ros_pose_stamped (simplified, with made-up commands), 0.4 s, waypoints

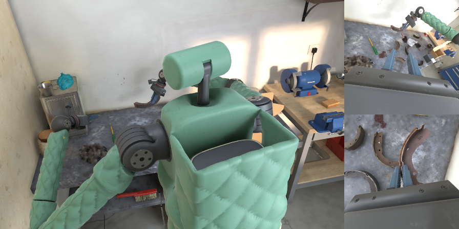R 958 -78 187, -2 50 -86, 96 25 12, 7. L 629 346 389, 59 -72 -37, -67 -69 27, 31. Base. Camera -647 382 1209, 77 -29 -57, -37 -93 -4
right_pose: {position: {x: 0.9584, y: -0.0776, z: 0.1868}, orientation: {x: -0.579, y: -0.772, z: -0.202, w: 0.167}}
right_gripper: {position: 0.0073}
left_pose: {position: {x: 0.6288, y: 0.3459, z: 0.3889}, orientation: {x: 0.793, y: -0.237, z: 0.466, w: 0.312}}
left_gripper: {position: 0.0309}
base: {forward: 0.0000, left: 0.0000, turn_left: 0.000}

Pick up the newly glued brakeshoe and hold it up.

right_pose: {position: {x: 0.8943, y: -0.1071, z: 0.2687}, orientation: {x: -0.410, y: -0.890, z: -0.192, w: 0.054}}
right_gripper: {position: 0.0000}
left_pose: {position: {x: 0.6900, y: 0.2048, z: 0.4180}, orientation: {x: 0.792, y: -0.337, z: 0.332, w: 0.386}}
base: {forward: 0.0001, left: 0.0000, turn_left: 0.000}
